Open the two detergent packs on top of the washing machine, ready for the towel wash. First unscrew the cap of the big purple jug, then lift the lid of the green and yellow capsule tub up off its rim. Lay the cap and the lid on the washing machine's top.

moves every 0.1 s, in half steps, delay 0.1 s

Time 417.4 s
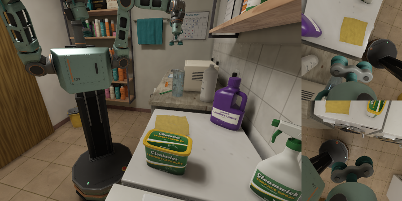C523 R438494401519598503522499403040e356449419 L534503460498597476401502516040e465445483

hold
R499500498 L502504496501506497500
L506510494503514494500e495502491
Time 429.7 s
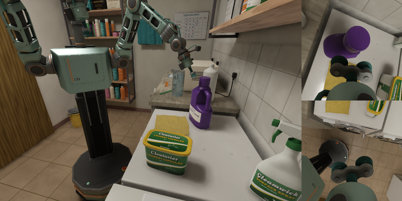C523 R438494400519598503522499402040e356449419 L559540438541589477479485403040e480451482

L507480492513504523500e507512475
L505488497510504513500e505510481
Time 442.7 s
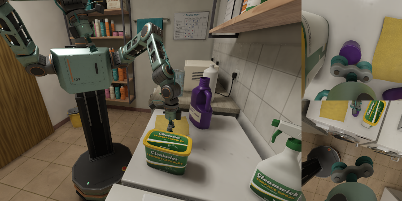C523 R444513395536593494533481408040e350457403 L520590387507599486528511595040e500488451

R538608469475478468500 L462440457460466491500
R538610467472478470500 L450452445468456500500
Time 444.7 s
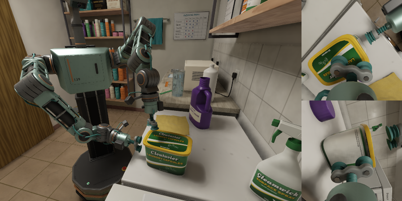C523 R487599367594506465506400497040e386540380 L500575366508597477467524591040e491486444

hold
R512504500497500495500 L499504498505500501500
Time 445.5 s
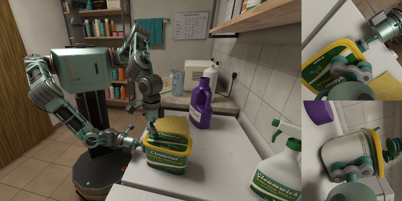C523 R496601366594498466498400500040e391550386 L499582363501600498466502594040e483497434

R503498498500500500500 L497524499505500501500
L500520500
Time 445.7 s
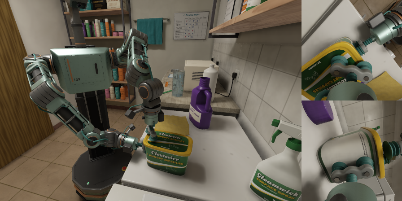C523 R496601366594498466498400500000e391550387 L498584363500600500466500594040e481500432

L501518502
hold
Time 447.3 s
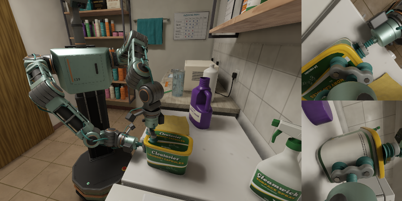C523 R496600366594499466499400500000e391549386 L498586363500600501465499594000e482501432

L498472501
L500470500
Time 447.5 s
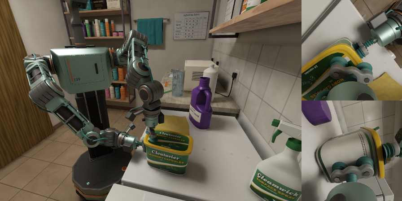C523 R496599366594498466498400500000e391549386 L498585363500600501465500594000e482500432

L500466500
L500464500
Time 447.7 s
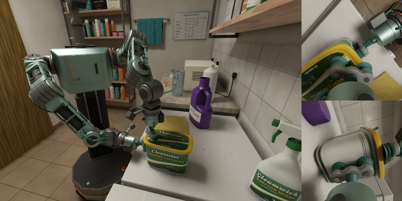C523 R496599366594498466498400500000e391549386 L498584363500600500465500594000e481500432

R498514501 L500462500
L500462500
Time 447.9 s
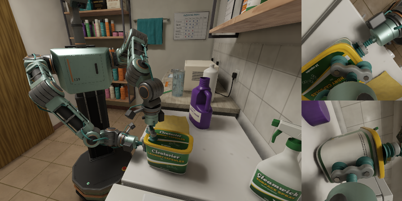C523 R496599366594497466497400501000e391549386 L498583363500600501466500594000e481499432

L499444498
L499442498
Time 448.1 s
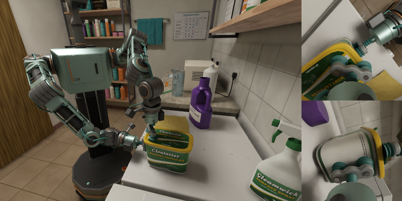C523 R496601366594499466499400500000e391549386 L499579363500600500465500594000e481497433

L498462501
L501506502
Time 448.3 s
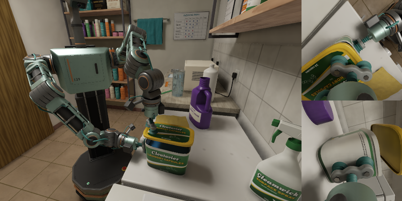C523 R496601366594499466499400500000e391550386 L498574363500600500465500594000e480495433

hold
hold
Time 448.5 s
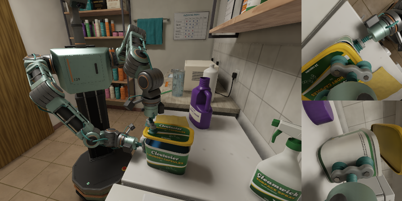C523 R496601366594499466499400500000e391550386 L498576363500600500465500594000e480496433

L500498500
hold
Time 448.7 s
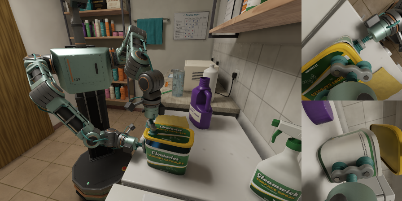C523 R496601366594499466499400500000e391550386 L498576363500600500465500594000e480496433

hold
hold
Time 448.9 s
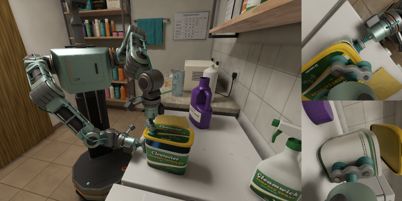C523 R496601366594499466499400500000e391550386 L498576363500600500465500594000e480496433

R500500500499500498530 L512500505500504500500
L525498511500508500500
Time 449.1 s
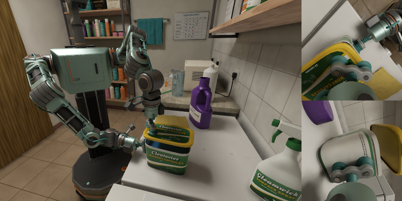C523 R496601366594499466499400500000e391550386 L499576363500600500466500594000e480495433

L549496521500516500500
L570496529500522500500
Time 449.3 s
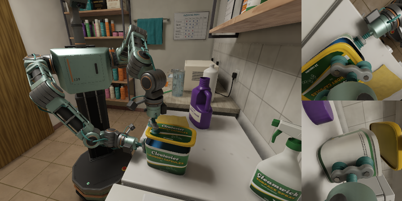C523 R496601366594498466498400500040e391550386 L503575365500600500471500596000e483495435

L592494537499528503500
R499500503 L609492542501532502500
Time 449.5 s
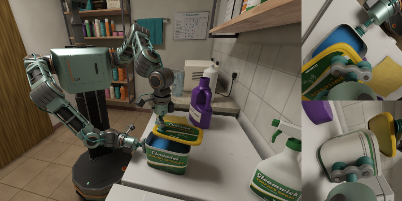C523 R496601366594498466498400501040e391550387 L513575369500600500481500598000e487494437

R491500505 L618492546500534500500
R479498507501500502500 L616496547500536500500
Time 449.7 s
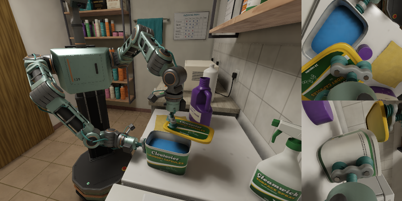C523 R495601367594498466498400501040e391550386 L525574374500600500493500600000e491495440

R466494513502502508500 L607510543500534500500
R457486518503502514500 L595528538499530498500
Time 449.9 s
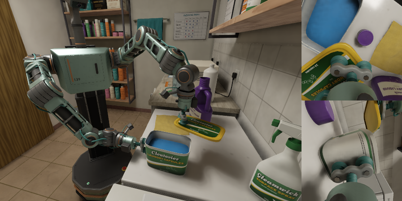C523 R492601368594501465501400500040e389546384 L537574378499600500506500600000e496497442

R454474520507502524500 L570554527499520498500
R455468521509502532500 L545578518500512500500
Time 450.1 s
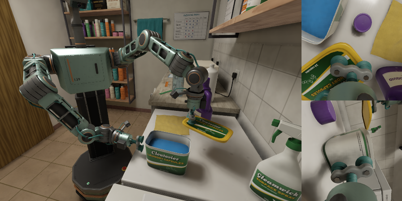C523 R487598370593509465509400498040e386538380 L545579381500600500514500599000e500502443

R456462523512502537500 L521602509500508500500
R459460521511502540500 L506612503
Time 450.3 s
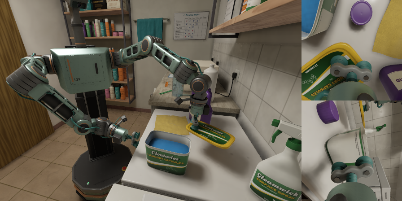C523 R482595372591522464521402494040e381527377 L548590382499600501517500598000e502509442

R464460518510502538500 L500606500499500498500
R470468517509504532500 L500588500
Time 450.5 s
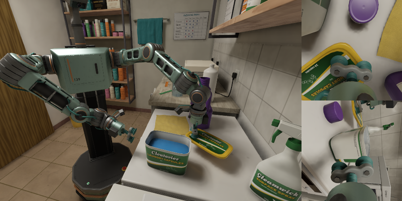C523 R478591374587535465534406491040e377518375 L548601382500600501518499598000e503518441

R479476512507504524500 L500564500
R488486507504502516500 L498544501
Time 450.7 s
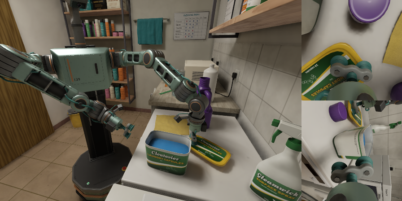C523 R475588376583543464542410488040e375513375 L548609382500600500517500598000e503524440

R495494503 L498530501
R498498501 L500520500
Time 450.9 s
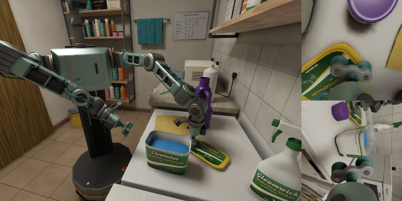C523 R475587376581546464545412487040e375511375 L548612383500600500517500599000e503526440

L500510500
L500510500
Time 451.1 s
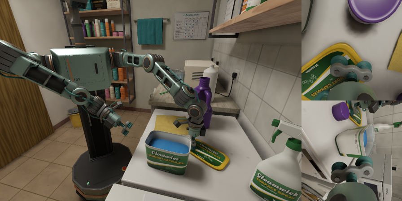C523 R474587376581546464545412487040e375511375 L548612382501600500517500599000e503527440

hold
R502502499
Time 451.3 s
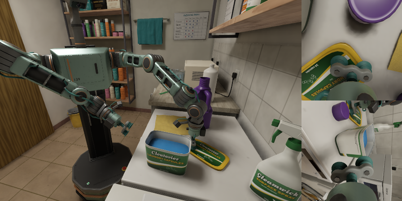C523 R474587376581546464545412487040e375511375 L548612382501600500517500599000e503527440

hold
hold
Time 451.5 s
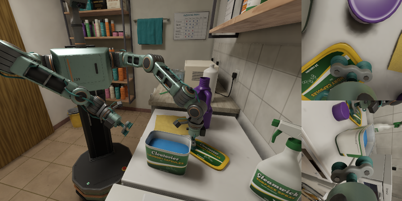C523 R474587376581546464545412487040e375511375 L548613382501600500517500599000e503527440

R503502498
hold
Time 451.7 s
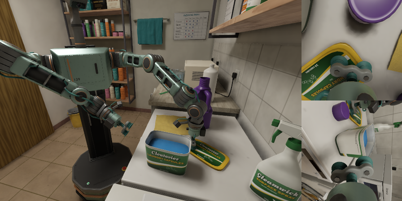C523 R474587376581546464545412487040e375511375 L548613382501600500517500599000e503527440

R503502498
hold
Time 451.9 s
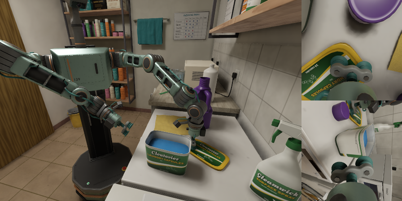C523 R475587376581546464545412487040e375511375 L548613382501600500517500599000e503527440

hold
hold
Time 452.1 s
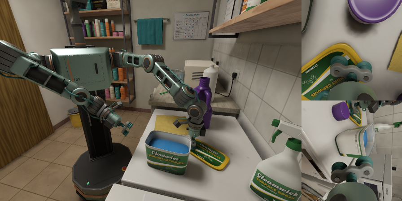C523 R475587376581546464545412487040e375511375 L548613382501600500517500599000e503527440

L500508500501500502530
hold
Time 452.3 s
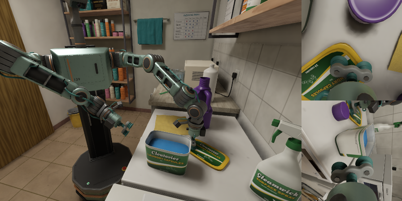C523 R475587376581546464545412487040e375511375 L548613382501600500517500599000e503527440

hold
hold
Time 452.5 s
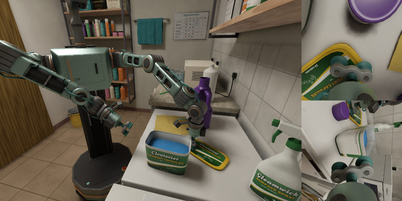C523 R475587376581547464545412487040e375511375 L548613382500600500517500599040e503528440

hold
hold
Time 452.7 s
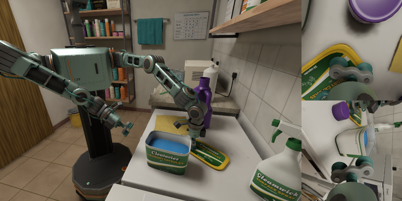C523 R475587376581547464545412487040e375511375 L548614382500600500517500599040e503528440

hold
R499500498
